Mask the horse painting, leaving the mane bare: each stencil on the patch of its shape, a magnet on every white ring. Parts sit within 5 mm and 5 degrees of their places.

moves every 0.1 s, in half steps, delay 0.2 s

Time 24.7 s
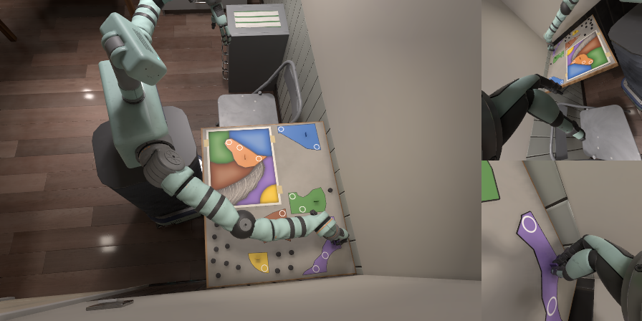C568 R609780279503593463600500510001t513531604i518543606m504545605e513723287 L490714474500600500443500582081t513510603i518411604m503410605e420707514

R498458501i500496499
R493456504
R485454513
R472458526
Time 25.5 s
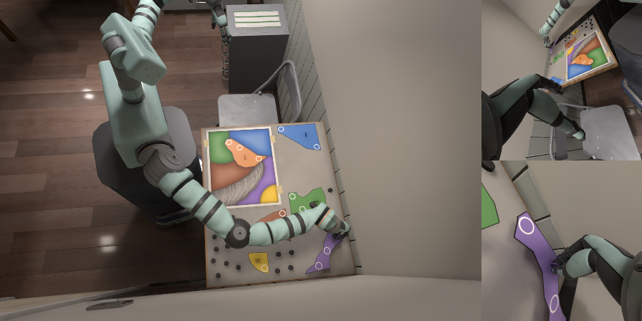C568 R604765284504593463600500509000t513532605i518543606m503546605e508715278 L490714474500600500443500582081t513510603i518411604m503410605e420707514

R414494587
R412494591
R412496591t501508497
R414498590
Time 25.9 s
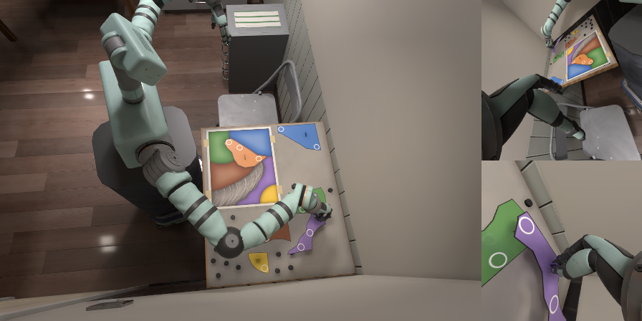C568 R587763302504593463600499510000t513532605i518543606m504545605e503711271 L490714474500600500443500582081t513510603i518411604m503410605e420707514

R412500591
R412498591
R412500591
R419508587
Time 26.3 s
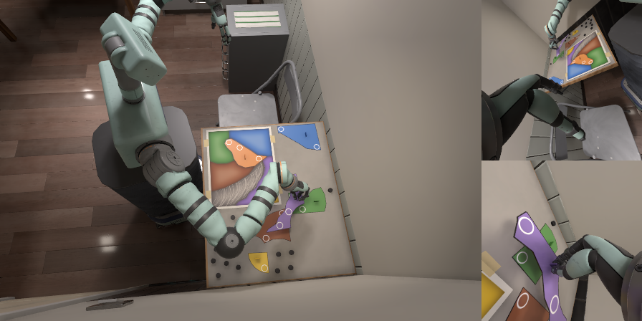C568 R568763321504593463600499510000t513532604i518543606m504545605e503713272 L490714474500600500443500582081t513510603i518411604m503410605e420707514

R433524572
R449534554
R464534536
R477524520
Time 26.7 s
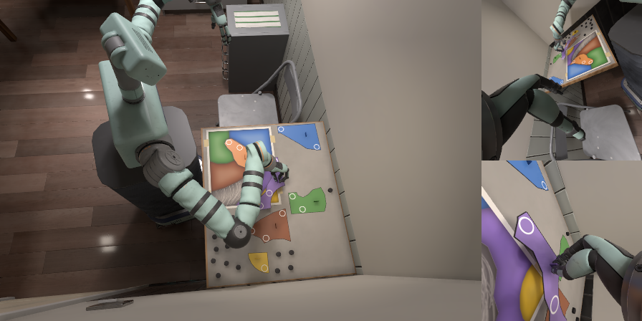C568 R551766340504593463600499510000t513532604i518543606m504545605e509720280 L490714474500600500443500582081t513510603i518411604m503410605e420707514

R488510508t501507498i499496498
R494502502t501506499m500499500
hold
Ri500496499
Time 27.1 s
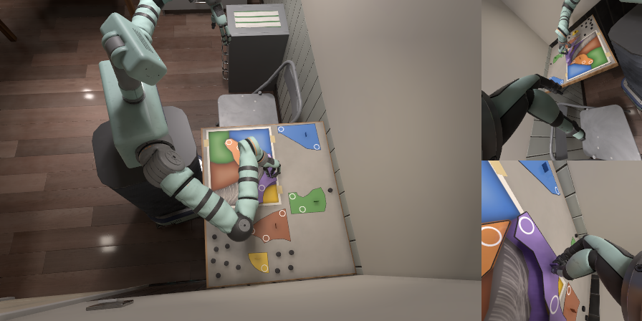C568 R546771345504593463600500509000t513532604i518543606m504545605e511725285 L490714474500600500443500582081t513510603i518411604m503410605e420707514

hold
hold
hold
hold
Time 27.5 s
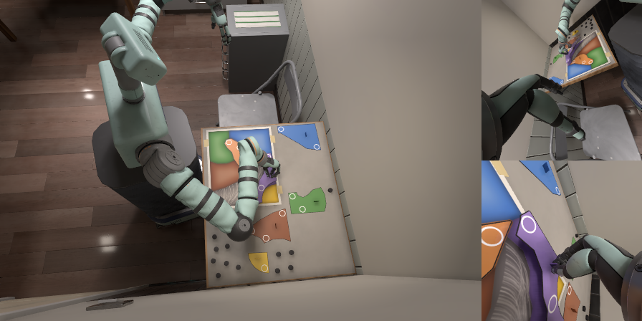C568 R545772345504593463600500510000t513532605i518544606m504546605e510726285 L490714474500600500443500582081t513510603i518411604m503410605e420707514

hold
hold
R501498497
hold
hold
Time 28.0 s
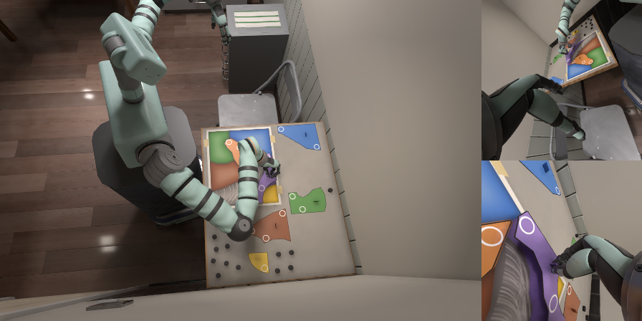C568 R545772345504593463600500510000t513532605i518543606m504546605e510726285 L490714474500600500443500582081t513510603i518411604m503410605e420707514

hold
R499514498499512498500
R501530497497524495500
R501530497498518497500
R499522498e502508511
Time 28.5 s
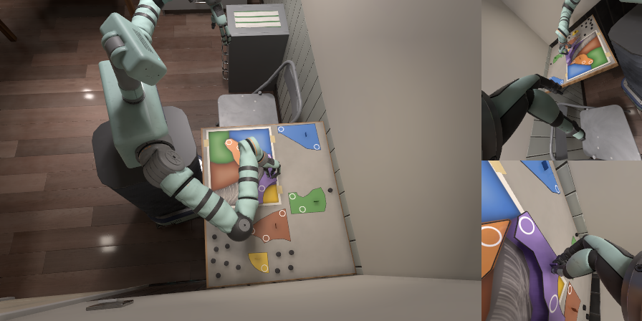C568 R546773345503593463600499506000t513532605i518543606m504546605e511727286 L490714474500600500443500582081t513510603i518411604m503410605e420707514

R499512498500502500500
R499506498
hold
R497500499
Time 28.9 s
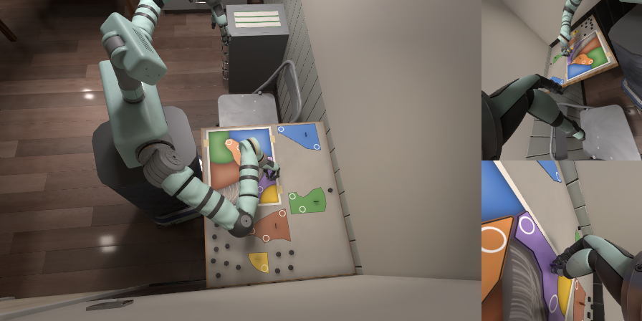C568 R546779345501592461600498497000t513532605i518543606m504546605e511730288 L490714474500600500443500582081t513510603i518411604m503410605e420707514

Rt502507497m500497498
R499500498i499495498
Rt502508497
hold
hold
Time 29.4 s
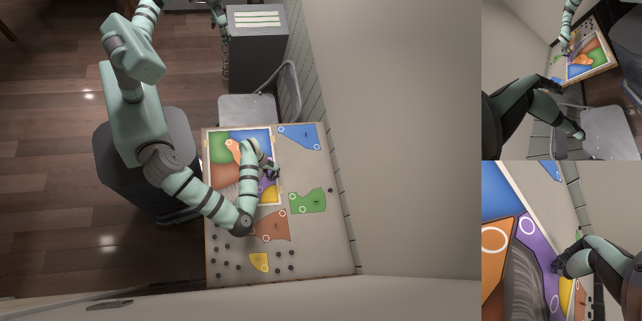C568 R546779345501592461600498497000t512532605i518543606m504545605e511730288 L490714474500600500443500582081t513510603i518411604m503410605e420707514

R497498499
R497496499
R497498499
Rt502505499i500497499m500499500
Rt500502500i500499500
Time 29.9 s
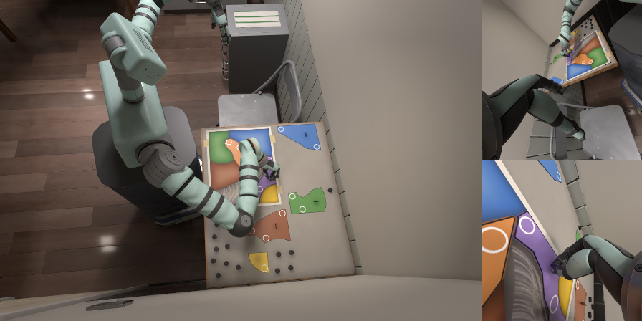C568 R546779345501592461600498497000t513532604i517543606m504545605e511730288 L490714474500600500443500582081t513510603i518411604m503410605e420707514

R497496499t500499500i500501500m500501500
R499494498t500499500i500501500
R499496498t500498500i500502500m500502500
Rt500498500i500506501m500503500
Rt500495499i500510499m500506500
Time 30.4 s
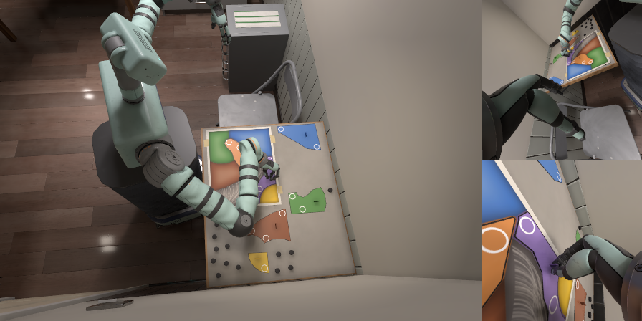C568 R546779345501592461600498497002t512530605i518543606m504546605e511730288 L490714474500600500443500582081t513510603i518411604m503410605e420707514

Rt501494499i500515500m500506500
R499494498t501497500i500511500
R499492498i500504500
R497484499t500501500
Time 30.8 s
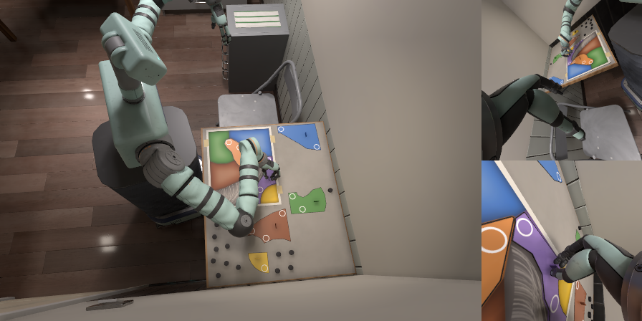C568 R546779345501592461600498497012t512526604i517550606m504551605e511730288 L490714474500600500443500582081t513510603i518411604m503410605e420707514

R497474499
R502468503
R511466512503498501500
R522472526507498500500
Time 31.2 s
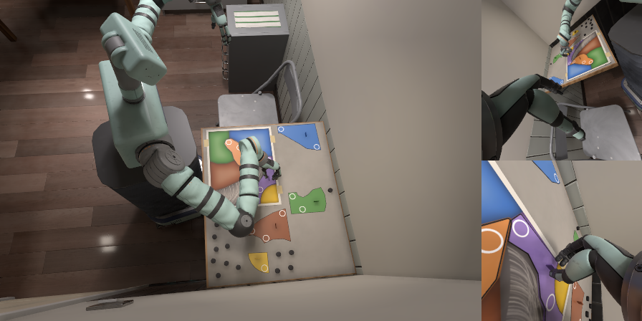C568 R546776345501592461600498497016t513525604i517554606m504553605e512728288 L490714474500600500443500582081t513510603i518411604m503410605e420707514

R534478540512496499500
R545484552514494500500
R554488565514494500500
R562492574517494500500
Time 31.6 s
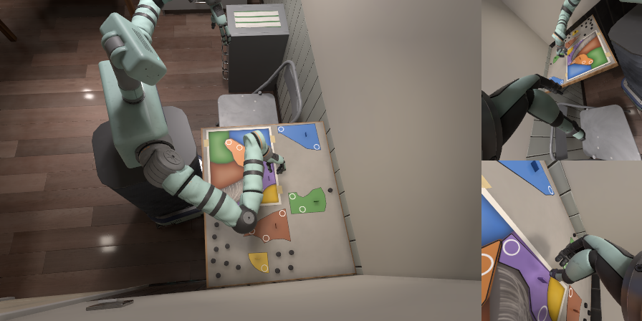C568 R551770351501594466600499499016t513525604i517554606m504553605e515727292 L490714474500600500443500582081t513510603i518411604m503410605e420707514

R567494580519494499500
R569494584519492499500
R569496584519492499500
R569498581519494499500
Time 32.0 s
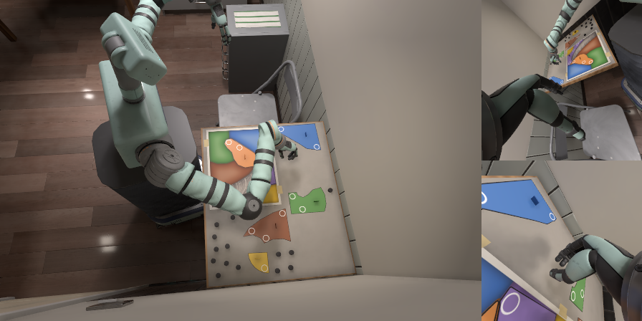C568 R565769367501597478600500503016t513525604i517554606m504553605e519729304 L490714474500600500443500582081t513510603i518411604m503410605e420707514

R569498581519494499500
R564504573516494499500
R553512561514494500500
R539516546512494499500
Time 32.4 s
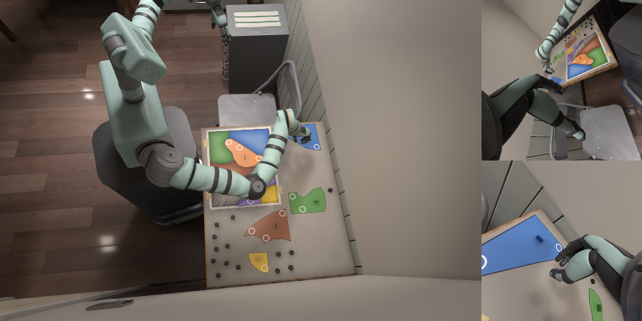C568 R580769387500600491600501508016t513525604i517554606m504553605e523729322 L490714474500600500443500582081t513510603i518411604m503410605e420707514

R525514529509496499500
R515510514506498498500
hold
R500498500
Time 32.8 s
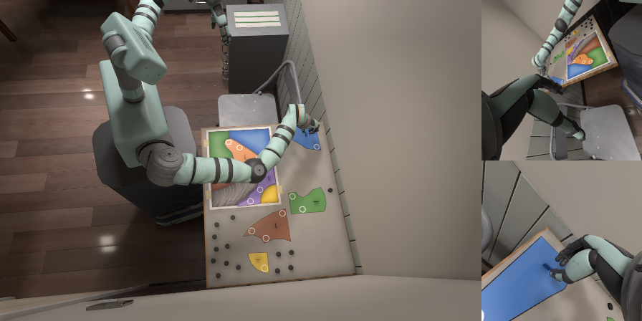C568 R590773398499600498599501511016t513525604i517554606m504553605e523728334 L490714475500600500443500582081t513510603i518411604m503410605e420707514

hold
hold
R498498497
hold
hold
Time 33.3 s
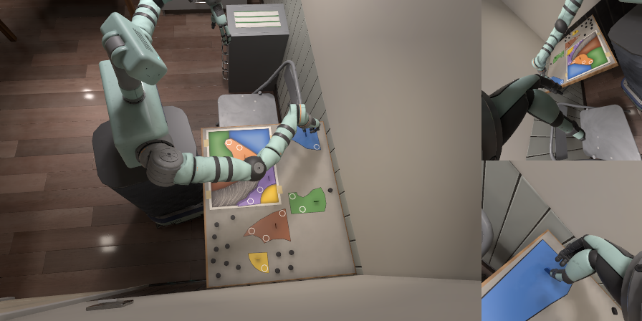C568 R591774399500600500599500512016t513525604i517554606m504553605e523728336 L490714474500600500443500582081t513510603i518411604m503410605e420707514

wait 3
R498496497
hold
hold
R498510494
R497524492502502499500
R497524495
R498518497t500502500i500496500m500498500
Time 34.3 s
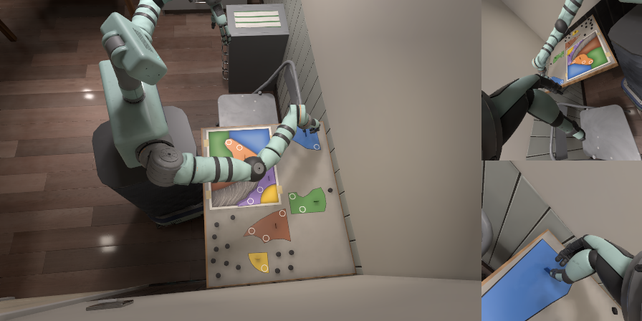C568 R591775398500600500599500512016t513525604i517554606m504553605e523728335 L490714474500600500443500582081t513510603i518411604m503410605e420707514

R499510498t500504500i500494500m500496500
R499504498t500504500i500494500m500496500
Rt500504500i500493499m500495500
Rt500504500i500493500m500495500
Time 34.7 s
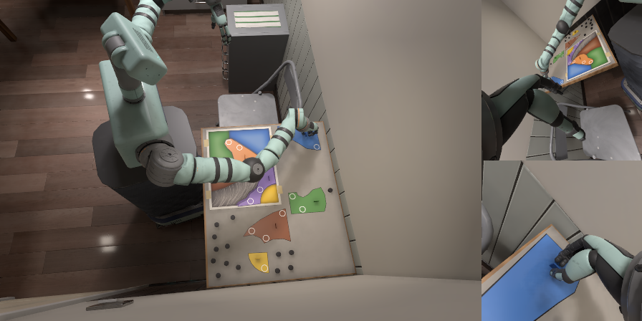C568 R591780398500600500599500511012t513527604i517551606m504551605e522731336 L490714474500600500443500582081t513510603i518411604m503410605e420707514

Rt500504500i500494500m500495500
Rt500504500m500495500
R498496497t500502499m499500500
R498492497t500506498i500495498m500500499
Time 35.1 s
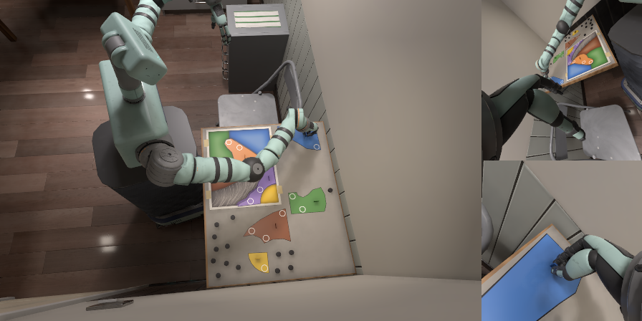C568 R591780398500600500599500511001t513531605i518544606m504546605e522731336 L490714474500600500443500582081t513510603i518411604m503410605e420707514

R498488497t501507497
R498478497t501508498i500494498m500497499
R498468497e507482500
R499462498500500500500i499494498
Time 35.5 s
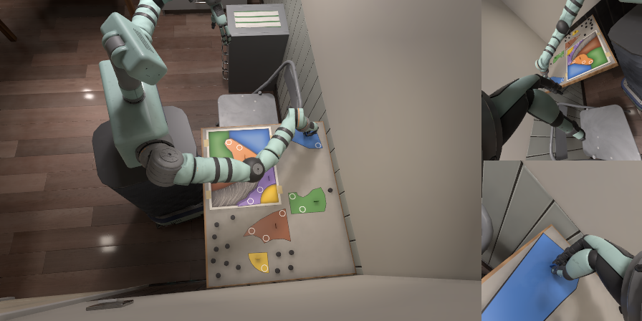C568 R591779398500600500599500511000t513532604i518543606m504545605e522730335 L490714474500600500443500582081t513510603i518411604m503410605e420707514

R496458498
R485456496
R474456494
R456464491
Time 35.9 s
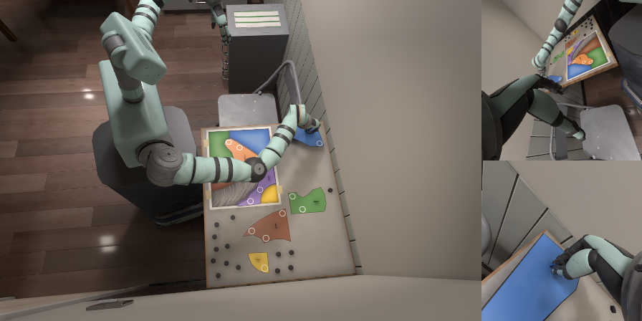C568 R590772398500600500599500511000t513531605i518542606m503544605e523727334 L490714474500600500443500582081t513510603i518411604m503410605e420707514

R436474488
R418482486
R404488483498502501500e494512458
R397492483
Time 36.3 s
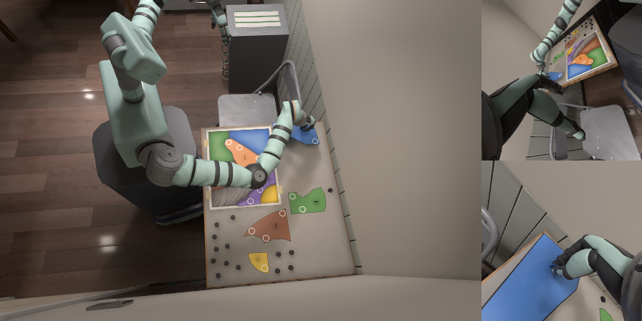C568 R581764397501600500599499511000t513531605i518542606m503544605e524727327 L490714474500600500443500582081t513510603i518411604m503410605e420707514

R391496482
R388500481
R392506484
R406520486499502503500
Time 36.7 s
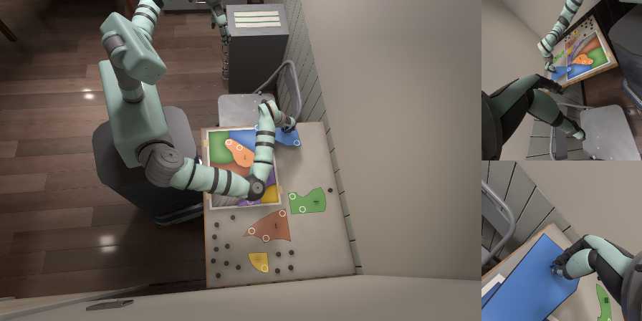C568 R559763393501600500599499510000t513531605i518542606m503544605e522731317 L490714474500600500443500582081t513510603i518411604m503410605e420707514

R424532488
R446534491
R465528495
R481514496
